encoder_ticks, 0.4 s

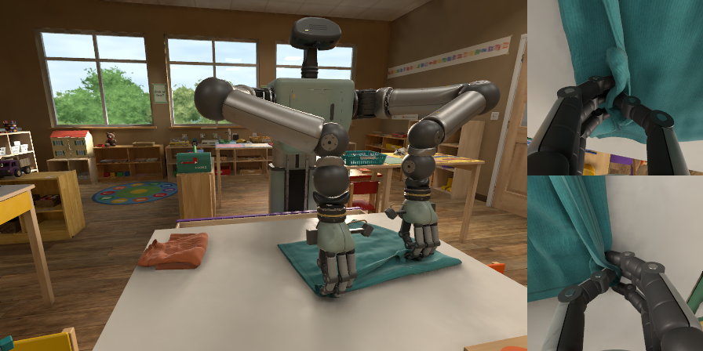R joints 91 25 -109 89 -67 -7 147, 592 -123 806, 16 1 -99, 98 12 16, 2, tips 0 -7 144, 23 -2 145, 0 12 148, -23 0 145. L joints 94 34 -112 109 -69 -11 166, 502 155 807, 13 1 -99, -99 -3 -13, 2, tips 0 7 143, 23 -5 145, 0 -13 147, -23 -4 144. Torso joints 690. Base. Camera 1040 -358 1167, -96 18 -23, 18 98 0
3088,2332,808,3061,1286,1970,3718,2,0,-7,144,23,-2,145,0,12,148,-23,0,145,3117,2430,774,3291,1268,1926,3938,2,0,7,143,23,-5,145,0,-13,147,-23,-4,144,690,0,0,2048

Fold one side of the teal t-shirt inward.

3090,2344,812,3091,1279,1961,3733,4,0,-14,146,23,12,147,0,9,146,-23,11,147,3120,2435,777,3316,1259,1921,3957,12,0,17,145,23,-14,147,0,-14,146,-23,-14,147,690,0,0,2048
